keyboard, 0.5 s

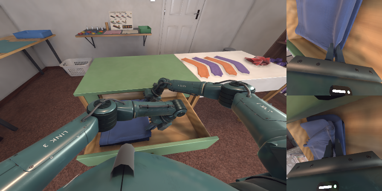R 2 495 439, -58 81 -5, 80 58 16, 8. L 29 493 260, -59 81 -4, 80 58 14, 7. Base. Head -9 43. Camera 552, 0 68 73, 100 0 0

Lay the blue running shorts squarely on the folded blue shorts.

R> a7 r6 z26 L> a7 r6 s1 z27
